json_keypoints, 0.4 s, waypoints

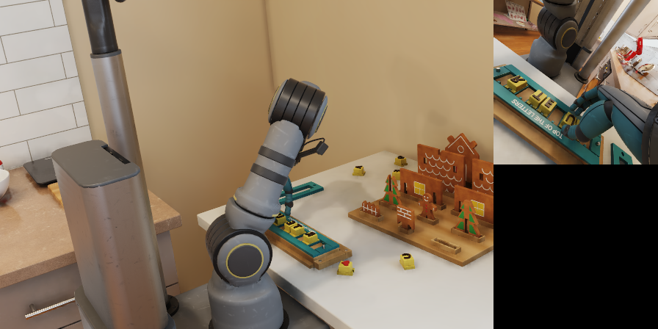R 254 179 47, -4 -23 -97, -100 1 4, 29, tips 12 19 104, 18 60 105, 3 61 105. Base. Camera -358 -873 618, 43 83 -35, 86 -50 -12
{"arm": {"points": [258.4, 206.9, 163.3, 278.0, 179.2, 45.7, 229.4, 179.5, 47.6], "thumb": [12.5, 19.0, 103.9], "index": [18.0, 59.8, 105.1], "middle": [3.4, 60.6, 105.3]}, "base": [0.0, 0.0, 0.000]}

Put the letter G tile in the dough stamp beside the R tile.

{"arm": {"points": [317.6, 215.2, 205.7, 338.6, 183.1, 89.2, 291.0, 200.9, 86.9], "thumb": [12.6, 17.5, 103.9], "index": [18.0, 60.5, 105.1], "middle": [3.4, 61.6, 105.3]}, "base": [0.0, 0.0, -0.001]}
